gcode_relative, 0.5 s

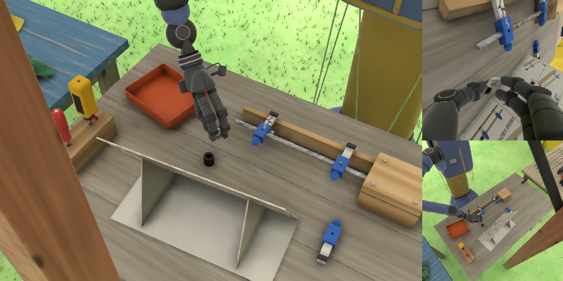R 805 -114 79, 25 59 -77, 29 71 64, 20, tips 0 -22 176, 15 25 178, -15 16 176. Camera 1431 461 1043, -47 -44 -76, -65 76 -4

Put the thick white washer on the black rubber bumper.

G91 G1 X29.0 Y6.1 Z-1.2 A-18.5 B-19.6 C22.6 S5.2
